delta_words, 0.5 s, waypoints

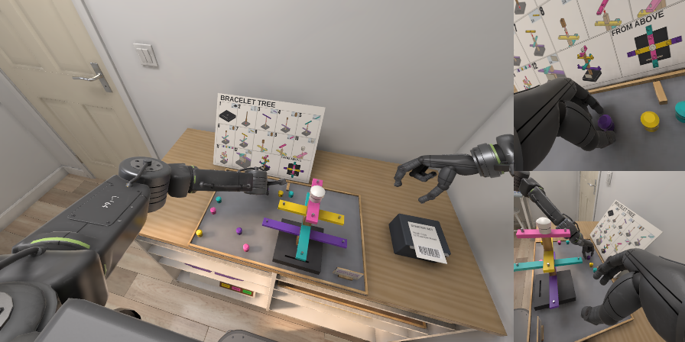R 343 375 284, -41 87 -28, -57 0 82, 41, tips 12 12 104, 20 66 105, 6 66 105, -8 34 55, -18 33 50. L 34 644 497, 25 97 5, 18 0 -98, 18, tips 13 -18 105, 13 -61 106, 5 -36 63, -8 -34 56, -18 -33 50. Base. Camera 674, 0 74 67, 100 0 0

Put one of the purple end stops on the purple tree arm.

R right 0 close 1t500499500m500501500l500500500 L right 0 close 13t500492500i500510500m500500500l500500500 B500500500
